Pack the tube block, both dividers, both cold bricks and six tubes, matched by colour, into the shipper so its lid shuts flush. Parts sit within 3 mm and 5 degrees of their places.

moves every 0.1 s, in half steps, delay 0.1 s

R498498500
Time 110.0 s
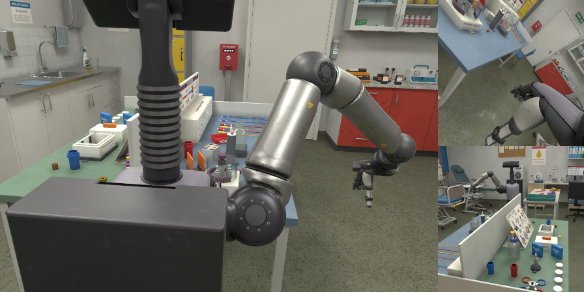C520 R604598444500600500509500600081t513490603i518589604m503590605r489590602e545514406

R498494500
R498480500e502482500
R498462500e502464500
R498444500e500448500
R496434500e496444498
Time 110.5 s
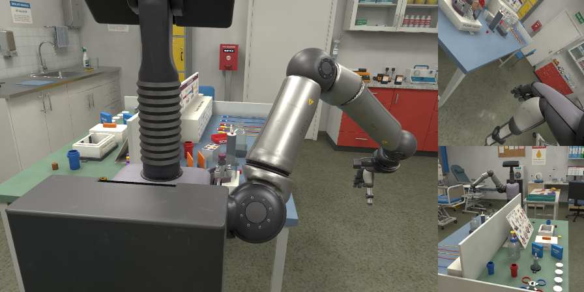C520 R604596444500600500509500600081t513490603i518589604m503590605r489590602e545511406

R498436500e496446498
R498444500e500450500
R498450498e502450500
R498454498e504450502
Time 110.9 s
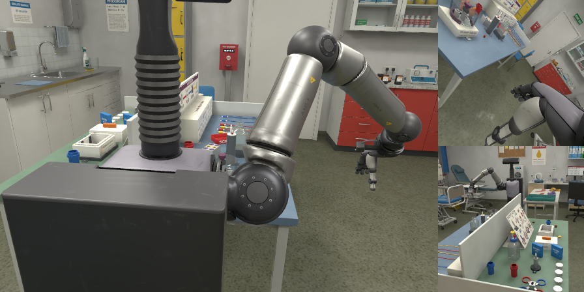C520 R604584444500600500509500600081t513490603i518589604m503590605r489590602e544500406

R498466500e508458502
R498482500
hold
hold
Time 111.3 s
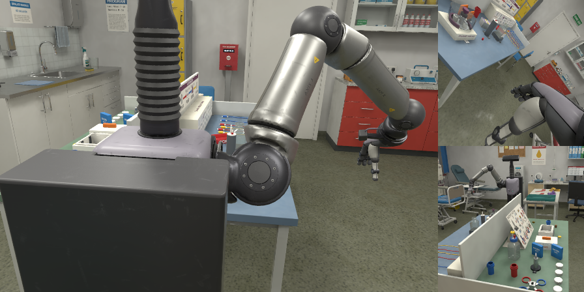C520 R604579444500600500509500600081t513490603i518589604m503590605r489590602e545494406

hold
hold
hold
Rr500496501
Ri501500500m501500500r500476499
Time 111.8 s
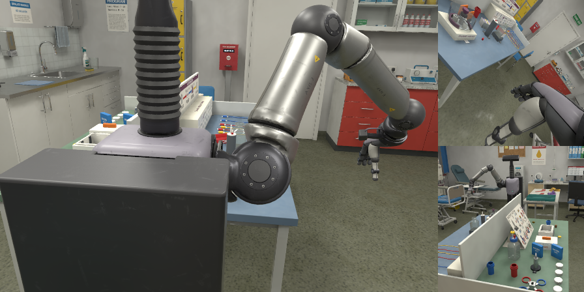C520 R604579444500600500509500600081t513490603i518589604m503590605r489589602e545494406

Ri502500500r501449481
Rm502500500r502449459
Rr503469458
Rr502491470
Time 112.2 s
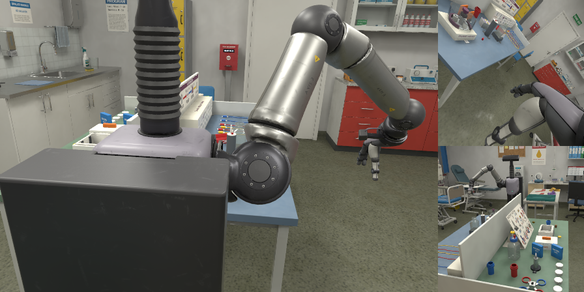C520 R604579444500600500509500600081t513490603i520589604m505590605r492534568e545494406

hold
Rr500500495
R496498500
R492500504498498502500
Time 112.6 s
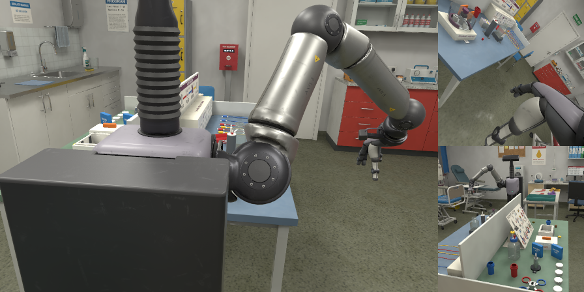C520 R604579444500600500509500600081t513489603i520589604m505590605r492534556e545494406

R480508510496494506500
R464516517494486512500e508506502
R448524525490480518500e514506500
R431530531486474522500e518510502
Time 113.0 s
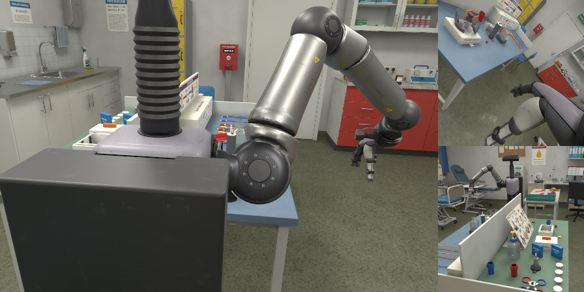C520 R599581447494600496502504600081t513489603i520589604m505590605r492534556e546495407

R415534532481468526500e518512506
R401536534477464528500e520516508
R393532532471460529500e524518508
R389528528467456527500e526522509
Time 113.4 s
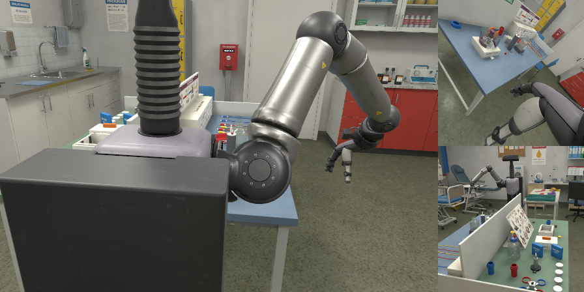C520 R583588452480596480479516597081t513489603i520589604m505590605r492534556e549497408

R390520524466452523500e528524509
R396514522464452517500e528526511
R404508522464456509500e530528511
R418506524464464497500e530530513
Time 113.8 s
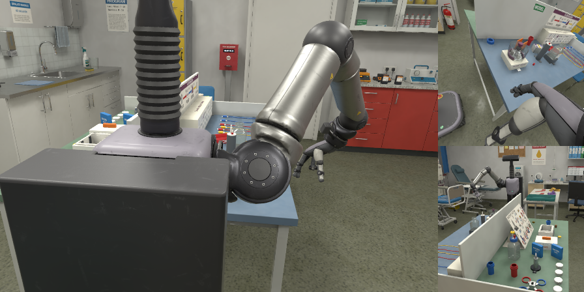C520 R564591456479586454451532581081t513489603i520589604m505590605r492534556e553501410

R431506531468474487500e532534513
R445502541474484478500e532536515
R457494553485492470500e532538513
R469482567495502464500e530538509
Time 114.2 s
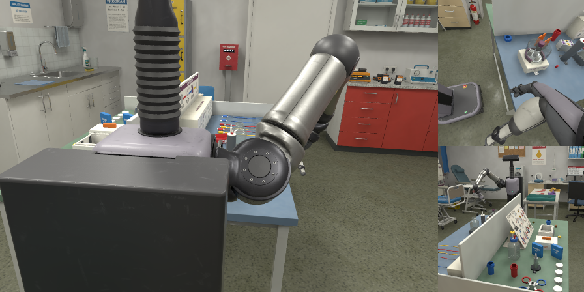C520 R555591461492579439445548568081t513489603i520589604m505590605r492534556e557506412

R480470578507514460500e530538507
R490458586519524460500e530536503
R502446592529534463500e530534499
R512432594539540467500e528532497
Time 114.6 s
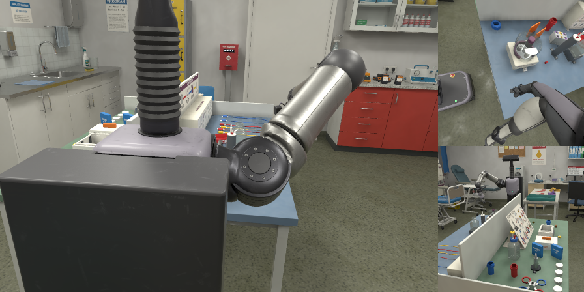C520 R553585477506582444467555576081t513489603i520589604m505590605r492534556e564514414

R524422592543548473500e526530495
R534414587546552479500e524528492
R543410577548554483500e524524492
R549408567546554489500e522524490
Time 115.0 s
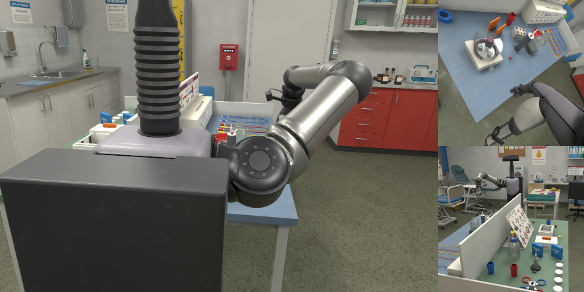C520 R558572493505594465499535594081t513489603i520589604m505590605r492534556e568519413

R551412553544552493500e520520490
R551418543540548497500e516518490
R547426533536542499500e514514490
R542438523530536501500e512512492
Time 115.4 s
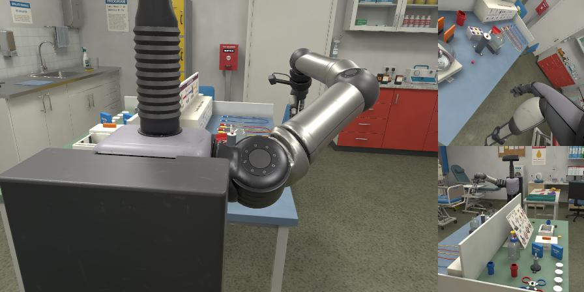C520 R566559502501599486526513596081t513489603i520589604m505590605r492534556e570521412

R534454515524528500500e510508492
R524468506516520500500e506506494
R510482502
hold
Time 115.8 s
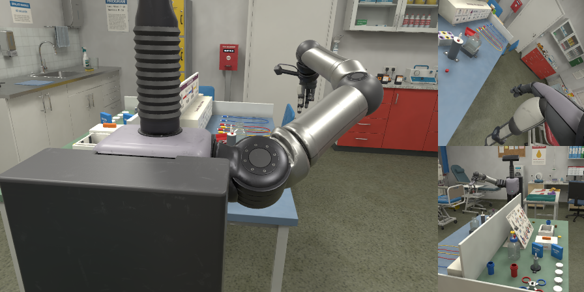C520 R572551505499600499541501591081t513489603i520589604m505590605r492534556e572523410

R498496500
hold
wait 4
R494498496
hold
